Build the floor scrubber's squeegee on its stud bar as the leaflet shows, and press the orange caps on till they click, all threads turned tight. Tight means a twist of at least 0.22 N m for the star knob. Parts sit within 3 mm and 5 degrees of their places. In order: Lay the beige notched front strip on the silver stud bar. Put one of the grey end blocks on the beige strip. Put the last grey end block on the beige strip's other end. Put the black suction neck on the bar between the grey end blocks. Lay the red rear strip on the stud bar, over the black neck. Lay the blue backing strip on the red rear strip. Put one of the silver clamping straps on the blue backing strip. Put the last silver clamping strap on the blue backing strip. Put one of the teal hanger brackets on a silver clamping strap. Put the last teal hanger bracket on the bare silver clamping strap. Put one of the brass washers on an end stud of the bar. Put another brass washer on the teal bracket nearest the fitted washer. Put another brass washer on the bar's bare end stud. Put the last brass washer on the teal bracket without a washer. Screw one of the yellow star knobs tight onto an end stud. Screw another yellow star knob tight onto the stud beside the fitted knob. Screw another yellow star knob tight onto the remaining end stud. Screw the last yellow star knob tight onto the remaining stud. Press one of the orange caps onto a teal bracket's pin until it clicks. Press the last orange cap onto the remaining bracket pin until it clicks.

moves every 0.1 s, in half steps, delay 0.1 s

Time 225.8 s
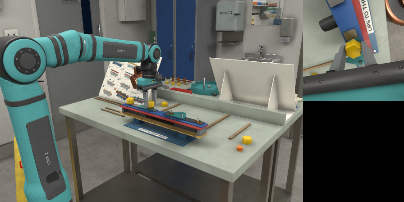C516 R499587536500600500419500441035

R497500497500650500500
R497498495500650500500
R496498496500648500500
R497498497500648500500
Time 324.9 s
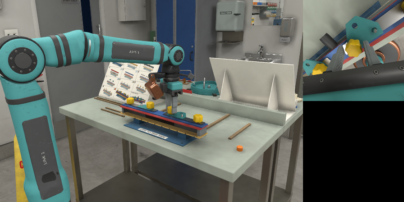C516 R522586516500600501540501409044

R499498497500500500460
R498498499500500500464
hold
R498498499500524500500
R498498499500570500500
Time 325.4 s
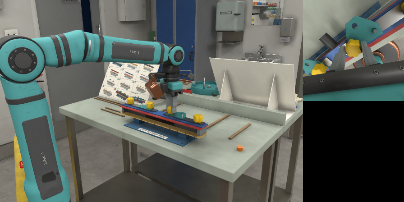C516 R522586516500600500541500409035

R498498499500612500500
R498498499500636500500
R498498500500644500500
R498498498500646500500
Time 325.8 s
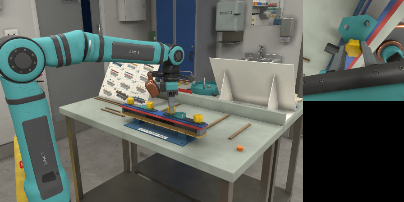C516 R522586516500600500493500400035

R498498499500648500500
R499498498500648500500
R497498497500648500500
R497498498500646500500
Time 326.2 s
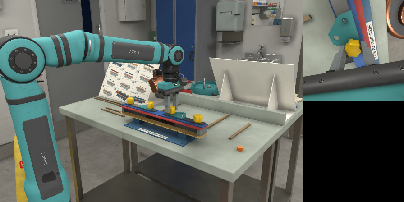C516 R522586516500600500421500438035

R497498496500646500500
R497498497500646500500
R496498498500648500500
R497498496500648500500
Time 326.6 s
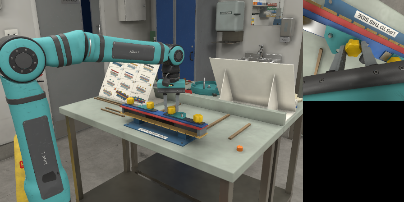C516 R522586516500600500401500516035

R497498497500648500500
R496498498500648500500
R496496499500648500500
R497496498500648500500
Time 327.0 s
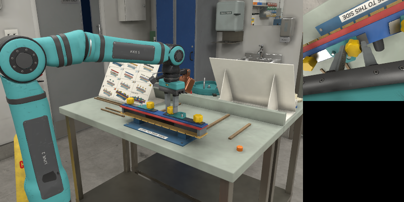C516 R522586516500600500446500584035

R496496499500646500500
R496496497500646500500
R496496498500646500500
R496496499500648500500
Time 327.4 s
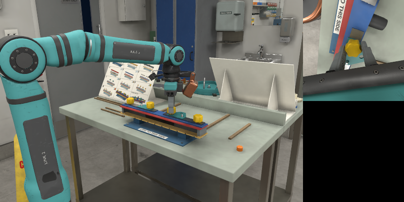C516 R522586516500600500526500597035

R496496500500648500500
R494496499500648500500
R496496499500648500500
R496496500500648500500
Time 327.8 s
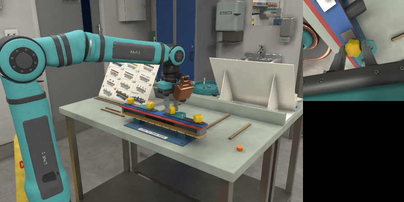C516 R522586516500600500589500545035

R496496499500648500500
R496496500500646500500
R498496500500622500500
R497496499500578500500
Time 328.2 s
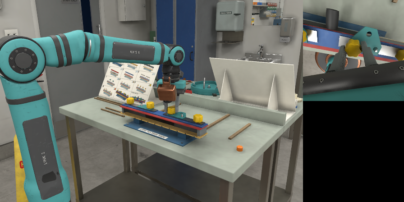C516 R522586516500600500593500464035

R497496499
hold
hold
hold
